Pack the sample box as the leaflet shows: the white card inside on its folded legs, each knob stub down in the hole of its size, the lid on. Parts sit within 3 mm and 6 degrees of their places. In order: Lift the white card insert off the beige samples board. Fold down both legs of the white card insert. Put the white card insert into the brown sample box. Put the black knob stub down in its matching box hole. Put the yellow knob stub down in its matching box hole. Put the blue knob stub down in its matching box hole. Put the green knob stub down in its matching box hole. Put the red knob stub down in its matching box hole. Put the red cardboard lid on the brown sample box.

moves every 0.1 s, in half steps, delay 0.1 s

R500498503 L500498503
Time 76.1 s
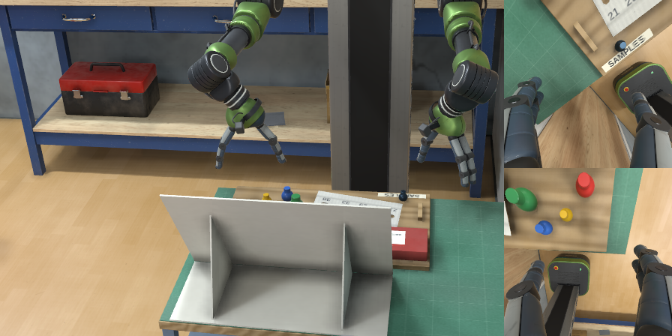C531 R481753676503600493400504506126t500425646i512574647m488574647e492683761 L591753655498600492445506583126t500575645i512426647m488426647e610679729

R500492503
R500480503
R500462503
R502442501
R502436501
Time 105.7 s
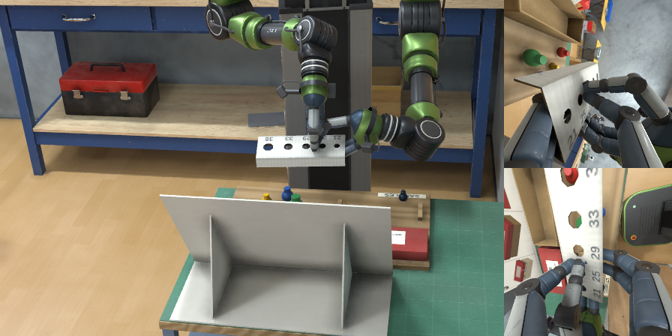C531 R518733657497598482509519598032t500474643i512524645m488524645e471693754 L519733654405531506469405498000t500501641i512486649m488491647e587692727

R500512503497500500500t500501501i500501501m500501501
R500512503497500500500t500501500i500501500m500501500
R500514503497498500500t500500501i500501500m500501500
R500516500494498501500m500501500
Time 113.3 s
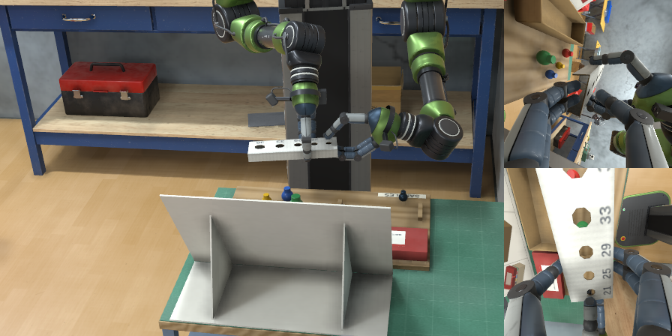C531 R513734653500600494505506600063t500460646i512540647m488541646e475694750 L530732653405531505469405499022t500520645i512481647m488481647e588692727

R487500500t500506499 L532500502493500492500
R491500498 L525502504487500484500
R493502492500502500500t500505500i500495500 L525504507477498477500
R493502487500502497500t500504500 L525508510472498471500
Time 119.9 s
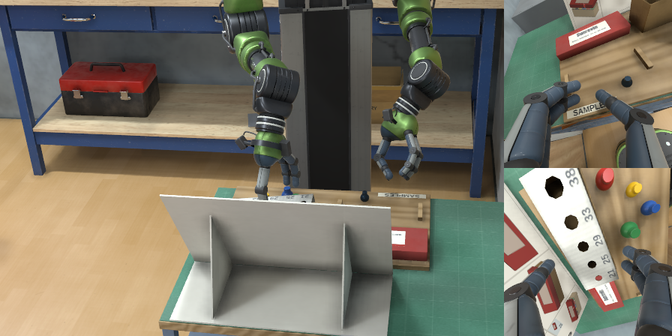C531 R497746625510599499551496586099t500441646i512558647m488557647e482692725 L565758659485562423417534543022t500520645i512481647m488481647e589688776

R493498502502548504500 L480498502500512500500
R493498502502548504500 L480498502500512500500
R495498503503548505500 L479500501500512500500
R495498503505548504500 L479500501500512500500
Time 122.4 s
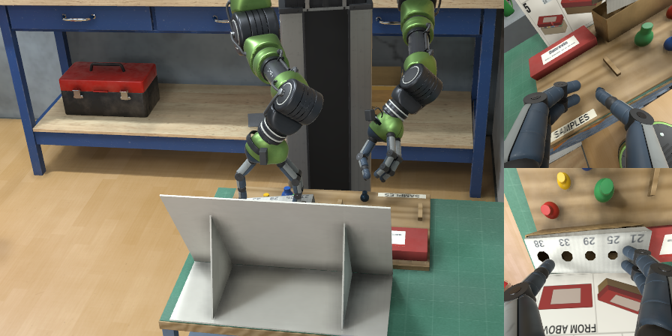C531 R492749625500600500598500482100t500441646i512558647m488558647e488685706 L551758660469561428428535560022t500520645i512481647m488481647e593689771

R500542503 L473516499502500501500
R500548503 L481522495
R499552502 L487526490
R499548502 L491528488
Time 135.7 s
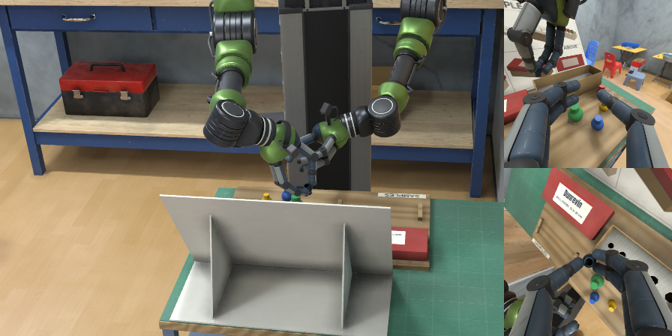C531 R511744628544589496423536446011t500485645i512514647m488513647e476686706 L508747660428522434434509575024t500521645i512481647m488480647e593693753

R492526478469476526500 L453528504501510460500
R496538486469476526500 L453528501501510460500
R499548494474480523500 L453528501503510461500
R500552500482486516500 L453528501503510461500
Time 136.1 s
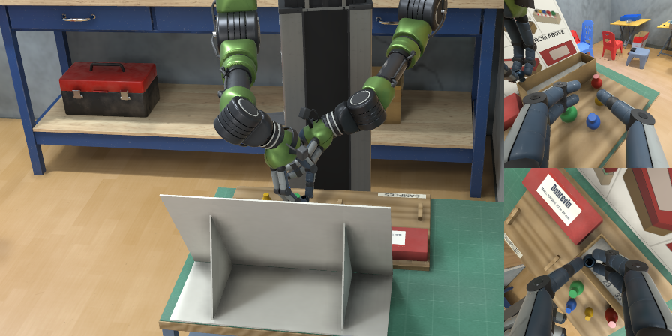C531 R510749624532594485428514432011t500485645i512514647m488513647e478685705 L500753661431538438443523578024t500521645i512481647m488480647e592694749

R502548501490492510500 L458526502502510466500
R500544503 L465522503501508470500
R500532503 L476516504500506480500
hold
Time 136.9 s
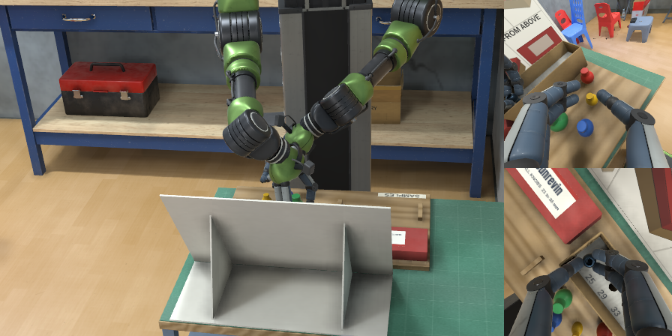C531 R510759624527594481431505428011t500485645i512514647m488513647e480685705 L492758661438553443454534582024t500521645i512481647m488480647e587694742

R503506500500502503500 L494514495
R503510500500504503500 L489526491
R503510500500502503500 L489532491
R502512501500502503500 L489532491500500497500
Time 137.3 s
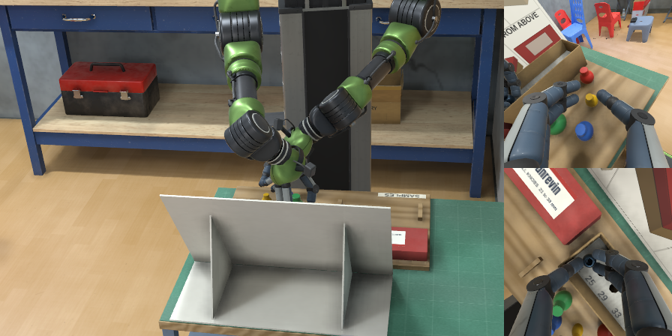C531 R510760623526595481430504429011t500485645i512514647m488513647e480685705 L491761660437553443454534582024t500521645i512481647m488480647e586694740

R503510502 L491528493
hold
hold
R500504503 L500502500
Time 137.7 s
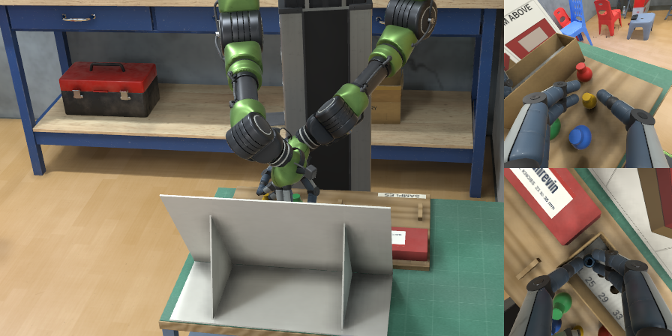C531 R510761623525595481430504429011t500486645i512514647m488513647e480685705 L490765659438553442454535582024t500521645i512481647m488480647e583693737

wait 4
R502498501
hold
hold
hold
Rt500504498i500496498m500495498 Lt500496500i500505500m500506500
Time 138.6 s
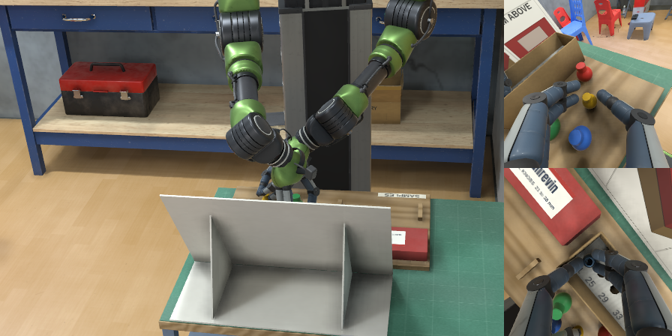C531 R510761623525595481430504429011t500486645i512514647m488513647e480685704 L490765658438553442454535582024t500521645i512481647m488480647e583693736

Rt500501500i500499500m500499500
Rt500499500i500501500m500501500 Lt500496500i500505500m500506500
Rt500498500i500503500m500503500 Lt500496500i500505500m500506500
R500500503t500497500i500503500 Lt500496500i500505500m500506500
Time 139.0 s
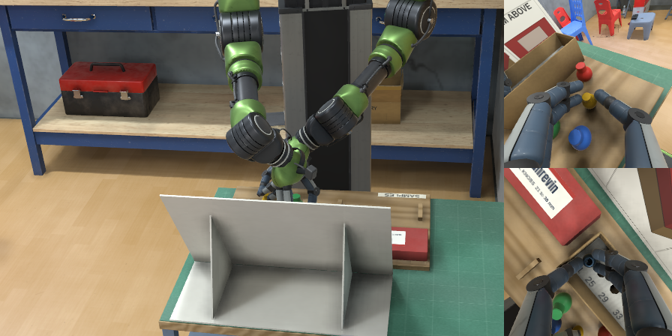C531 R510761623525595481430504429012t500485645i512514647m488515647e480685704 L490765658438553442454535582015t500517645i512485647m488485647e583693736

Lt500496500i500505500m500506499
Ri500504500 Lt500496500i500505500m500506499
Rt500497500 Lt500501500i500505500m500501499
Ri500505501 Li500505500
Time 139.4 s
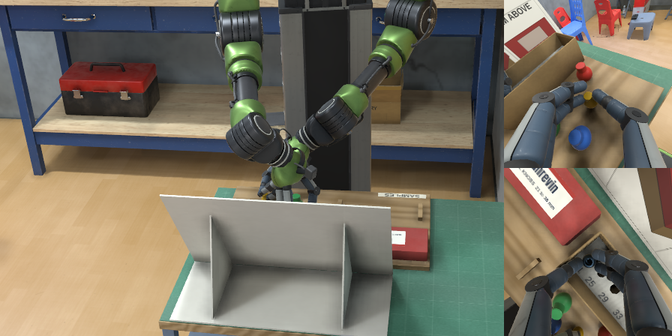C531 R510761623525595481430504429014t500484644i512514646m488516647e480685704 L490765658438553442454535582007t500515646i512491647m488489647e583693736

Rt500496501i500506501 Lt500497499i500501499m500503499
Ri500507501 Lt500491497i500503498m500507498
Rt500495502i500507501 Lt500487495i500506496m500510496
R500496503i500508501 L500496500t500487494i500507496m500512495
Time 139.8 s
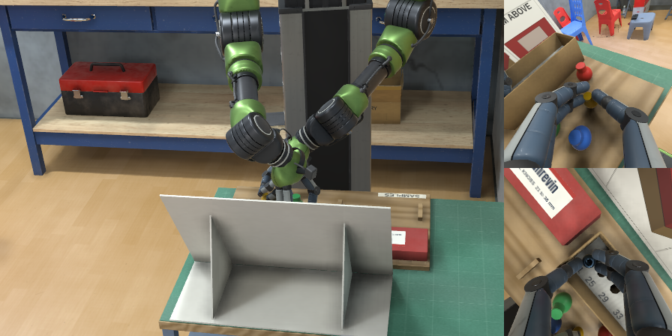C531 R510761623525595481430504429014t500484644i512514646m488516647e480685704 L490765658438553442454535582003t500512645i512495645m488489647e583693736

R500488503t500495501 L500486500500500503500t500490496m500513495
R500474503500500500500t500495501i500509502 L502472501499500504500i500503499m500515494
R502454501502502497500t500495501i500509502 L503454502501498508500t500492497
R502436501508504493500t500498501i500503501 L509440502500498513500
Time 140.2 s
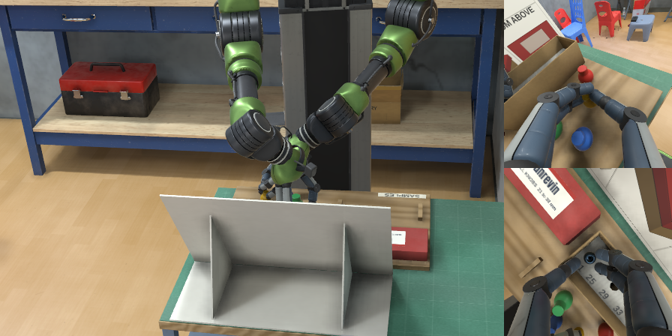C531 R510759623525595481429504429021t500480645i512520647m488516647e480685705 L490763658437553442453534582000t500510644i512500643m488488648e583693737

R499424502517508485500t500501500i500497500 L522436497503494522500
R499424502526512477500t500503500i500495499m500501500 L538440494502492530500
R499432504531516474500 L550450491503490538500
R501444506534516470500 L557458489503490541500
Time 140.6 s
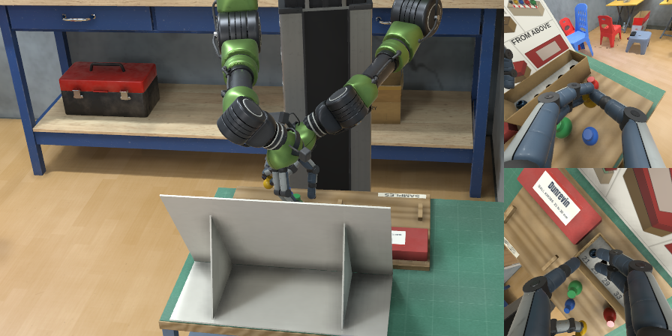C531 R510747623532594489427517434020t500481646i512519647m488517647e479685704 L493753658433546441447526581000t500510644i512500643m488488648e587694741

R503456510535516469500 L560464489504490544500
R503464512535516469500 L560466489502488542500
R503470515535518469500 L560468489502488542500
R503472515534518470500 L558468487501488544500
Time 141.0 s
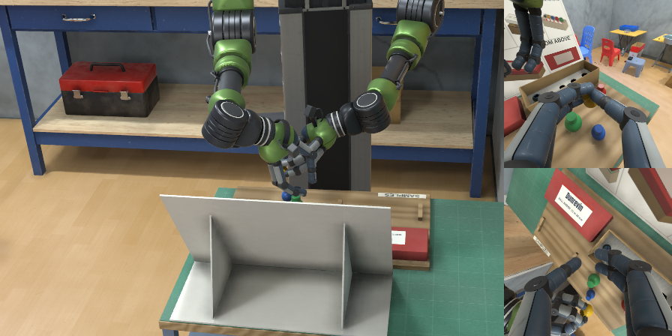C531 R511740625548588503426542447019t500482646i512518647m488517647e476682700 L503747655428531438438511578000t500510644i512500643m488488648e590694746

R503472515535518469500 L558468487503488545500
R503474515535518469500 L560468489504488544500t500493498m500516493
R503474515535518469500 L560466489504488544500
R505474517534516470500 L560466489502488542500
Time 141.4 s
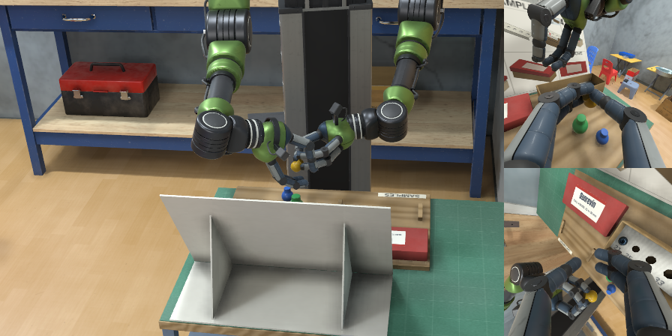C531 R512735627563577513431563465019t500482646i512518647m488517647e474681697 L512741653426514434433493574000t500511644i512500643m488488647e591694749

R506474518534516470500 L558468487502488542500
R508476519534516470500 L556468488502486542500
R508476519535518469500 L554468486504488544500
R511476519535518469500 L550468488504488544500
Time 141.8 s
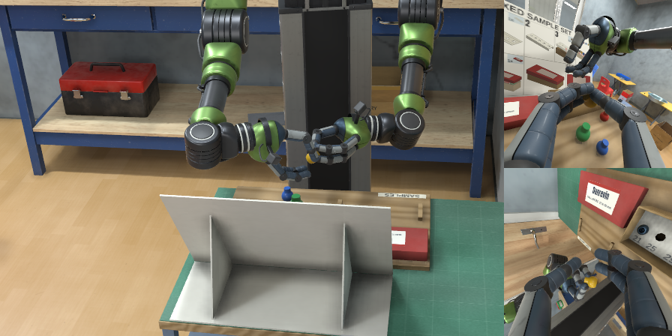C531 R513731630576561520441579484019t500482646i512518647m488517647e472680696 L522735651429498429432475569000t500511645i512500643m488489647e590694748

R514476518535518469500 L547468486504488544500
R516476518535518469500 L544468486504488544500
R518476519532518469500 L542466485504488544500
R521478522534518470500 L540466485502488542500
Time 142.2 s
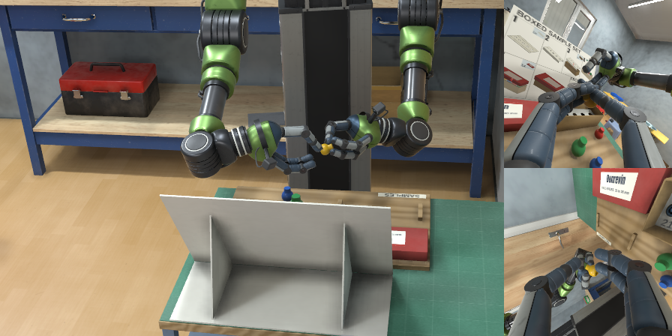C531 R516727633588543522455589506019t500482646i512518647m488517647e471682699 L529730648436484425436457563000t500511645i512500643m488489647e589694746

R523478523535518469500 L537468486502488542500
R525476523535518469500 L534468486502488542500
R528478522533518468500 L531468486504488544500
R528478522532516469500 L530468485502488542500
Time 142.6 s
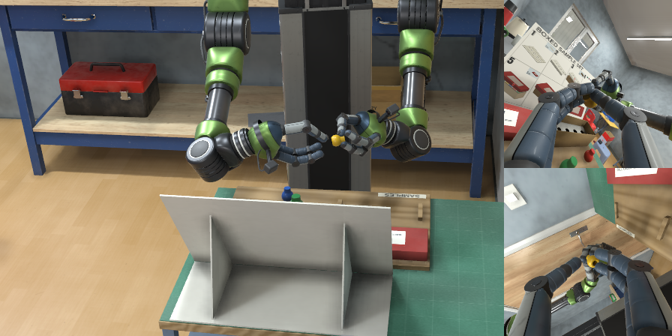C531 R520723636596523519473592528019t500482646i512518647m488517647e472685705 L536724645447471420445441559000t500511645i512500643m488489647e588694743

R527480521529514472500 L526472487503490538500
R524484519525512479500 L520478490502492530500t500492497m500517493
R516490512516508487500 L512486494501494518500
hold
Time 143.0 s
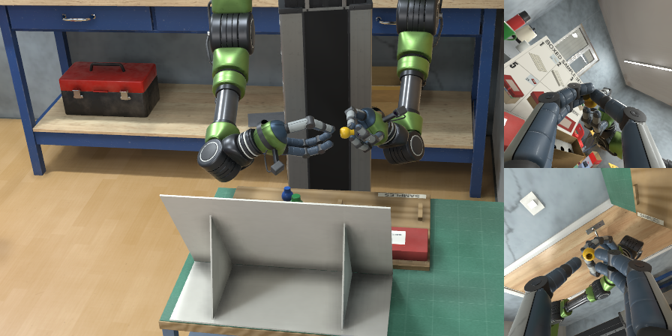C531 R524719638599506513489589544019t500482646i512518647m488517647e475688712 L540720643458463417455429555000t500511645i512500643m488489647e588694740

R503496502502502497500
hold
hold
R508498503499502502500t500498500i500501500m500501500
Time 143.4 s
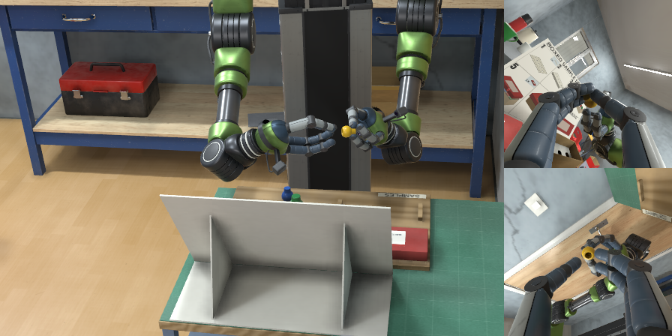C531 R525719639599503512491588546019t500482646i512518647m488517647e475689714 L540720642460462417456428554000t500511645i512500643m488489647e587694739

R515496507498504506500t500495500i500504500m500505500
R528494509498506509500
R535494510499508512500
R537494508497508510500
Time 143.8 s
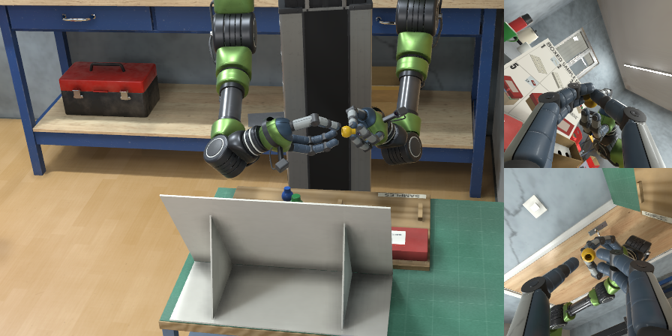C531 R527719639599507510489588546026t500478646i512521647m488521647e476690717 L540720642460462417456429554000t500511645i512500643m488489647e587694739

R529496508497508510500
R519496505
hold
R503498502
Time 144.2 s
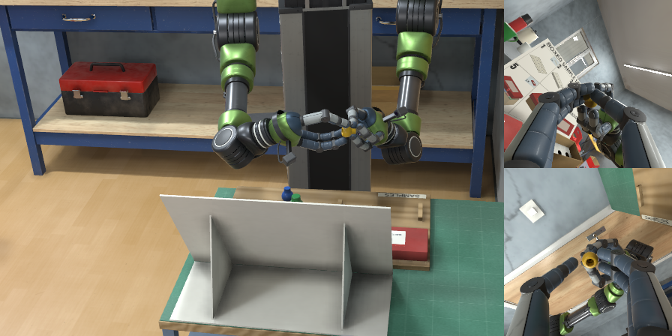C531 R532718640599512506486588545028t500477646i512522647m488522647e477691723 L540720642460462417456429554000t500511645i512500643m488489647e587694739

hold
hold
Rt500506500i500495500m500494500
Lm500517492
Ri500495500
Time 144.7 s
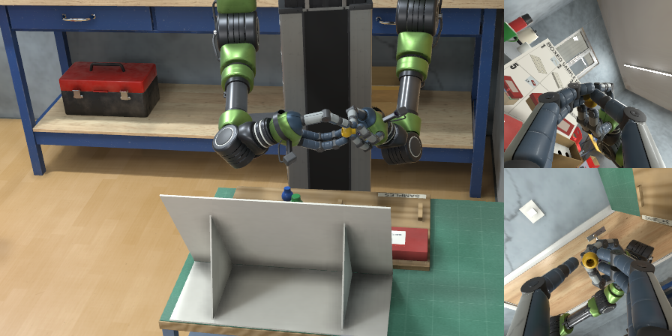C531 R532718640599512506486588545024t500479646i512520647m488520647e477691723 L540720642460462417456429554000t500511645i512500643m488489647e587694739

Ri500498500m500498500
Rt500503499i500498499m500498499
Rt500506497i500496498m500496498
hold
Rt500506498i500494498m500495498
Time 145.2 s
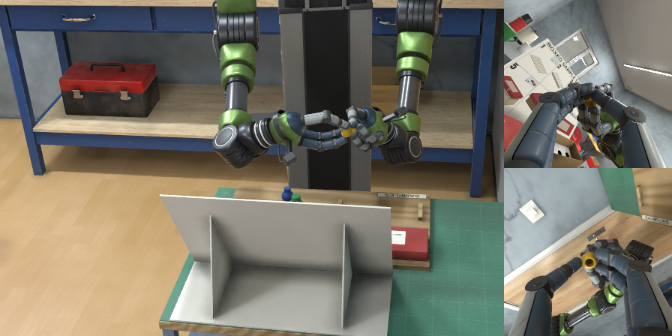C531 R532718640599512506486588545016t500484645i512518646m488517646e477691723 L540720642460462417456429554000t500511645i512500643m488489647e587694739

hold
hold
Rm500495499 Lt500496499m500509496
Lt500501500i500500501m500501500
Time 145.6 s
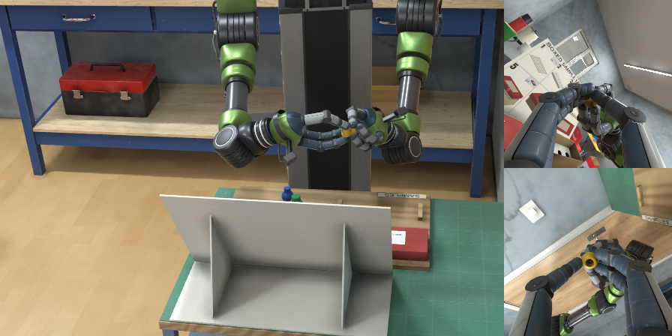C531 R532718640599512506486588545016t500484645i512518646m488516646e477691723 L540720642460462417456429554000t500511645i512500643m488489647e587694739

Ri500493498 Lt500501500i500498500m500498500
Rt500506498m500494498 Lt500503500i500497500m500497500
Lt500503500i500495500m500496500
Lt500508500i500487502m500492499
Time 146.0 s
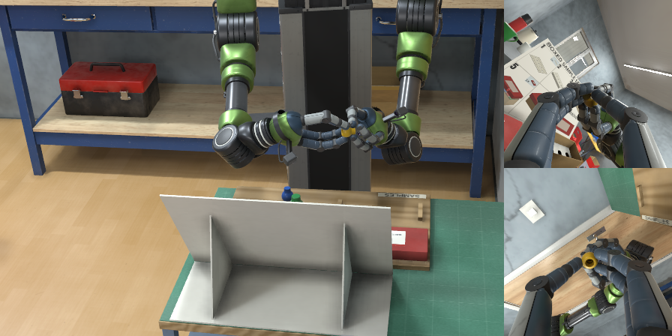C531 R532718640599512506486588545015t500484645i512517646m488516646e477691723 L540720642460462417456429554004t500514645i512499643m488486648e587694739

Lt500510500i500484503m500492499
Lt500506500i500485503
Rt500507498 Lm500497500
Li500495501m500499500
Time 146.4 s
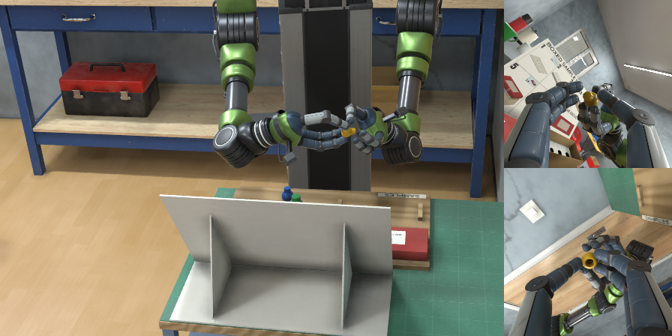C531 R532718640599512506486588545015t500484645i512517646m488516646e477691723 L540720642460462417456429554024t500523645i512483646m488479647e587694739

R494498501498498503500i500493498m500494498 L506500505501500498500i500497501
R483498499494494511500 L515500510499502494500
R469500494490490520500 L522504517498504486500
R462506490482486529500 L527510524499508476500i500499500
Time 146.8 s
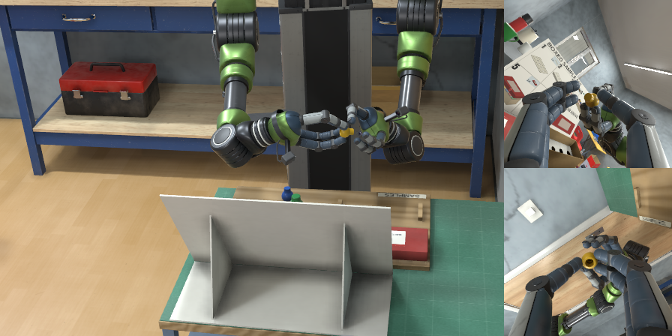C531 R530718640599515507483589543015t500484645i512517646m488516646e477691723 L542720643459463417455429554026t500522645i512480647m488479647e588694740

R460514486480484535500 L516516528499510466500
R464520484477482538500 L497522526498510460500
R468526482476482540500 L479524524498512458500
R471528482476482540500 L467526520498512458500
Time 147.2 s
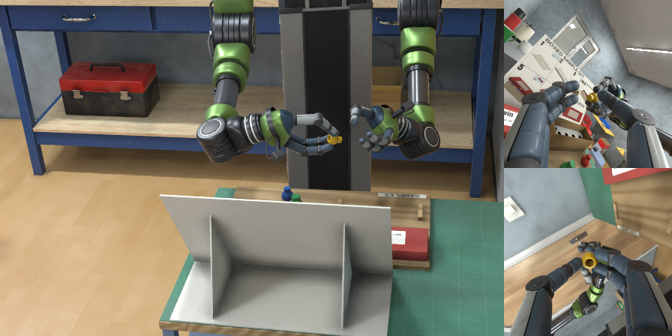C531 R524721637593535513463587531015t500484645i512517646m488516646e475690718 L543723647448470420445439558027t500522645i512479647m488479647e589694746

R472530481476480540500 L462526519499512456500
R474530482476480540500 L461528520499512456500
R474528482476480540500 L461528520497512455500
R474528485476482540500 L461526520496512456500
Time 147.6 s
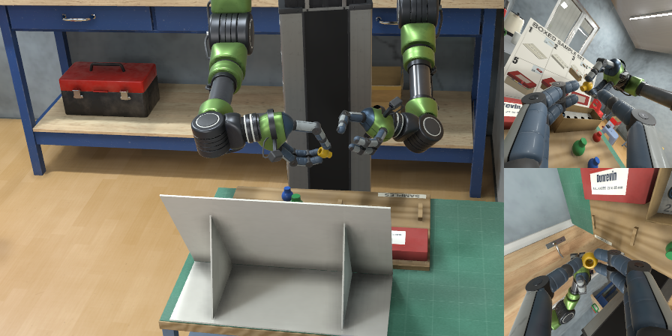C531 R519727634581556516441580514015t500484645i512517646m488516646e474688711 L537728650437484424436455562027t500522645i512479647m488479647e589693750

R474528482475482541500 L461528520496512456500
R475530483477482543500 L461528520499512456500
R475530483478482541500 L460528519499514456500
R475530483476482540500 L458530521499514456500
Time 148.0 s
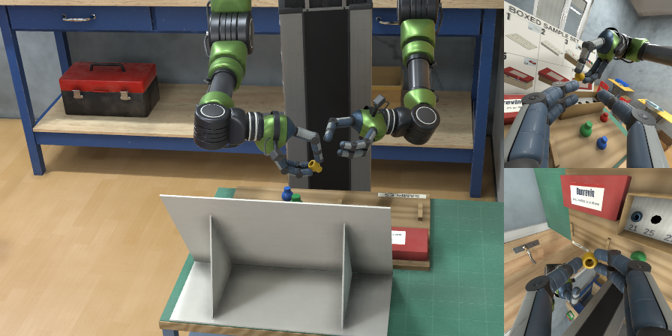C531 R515733631564576515424565498015t500484645i512517646m488516646e474686707 L530733653430499429431472567027t500522645i512479647m488479647e590693754

R474530485476482540500 L458532521496514456500
R474530485476480540500 L458532521496512456500
R474530485476480540500 L458534521497512455500
R475530483476480540500 L457536522499512456500
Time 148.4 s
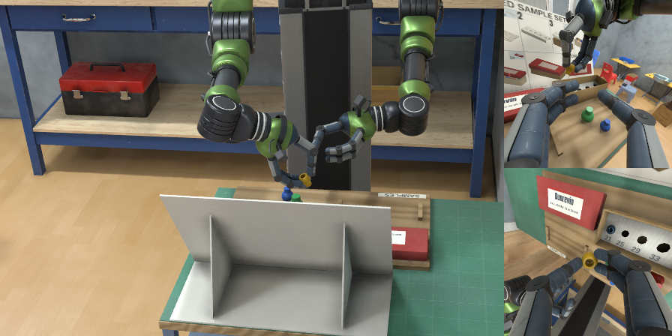C531 R509739628541591509412542480015t500484645i512517646m488516646e476685705 L522740657427518434432493573027t500522645i512479647m488479647e592693756

R477532484476482540500 L457538522499512456500
R478532485476482540500 L455540521499512456500
R480538490476482540500 L455542521498512458500
R485548493476482540500 L454542520498514458500
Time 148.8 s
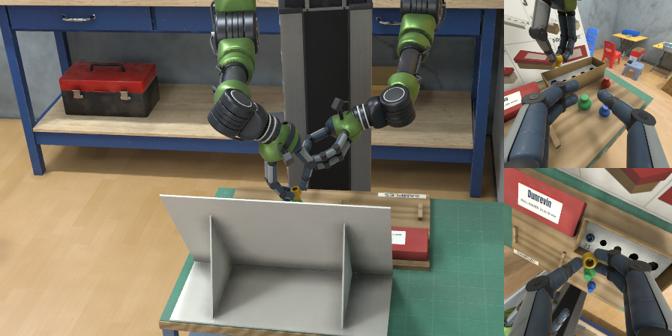C531 R505744625522598501408521468015t500484645i512517646m488516646e477685705 L515746660429534438437508577027t500522645i512479647m488479647e593693756

R492554497480484535500 L454544523499514456500
R497556500486490524500 L453544521497512455500
R499552502492494514500 L457540519498510460500
R500546503 L464532517498510468500
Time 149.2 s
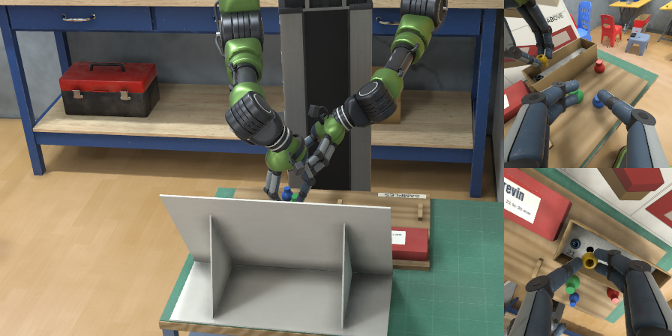C531 R504753624504600492409501459015t500484645i512517646m488516646e480686706 L508754663435550442446524581027t500522645i512479647m488479647e594693752

R500532503 L476522511500508477500
R500518503 L487512507500504487500
hold
hold
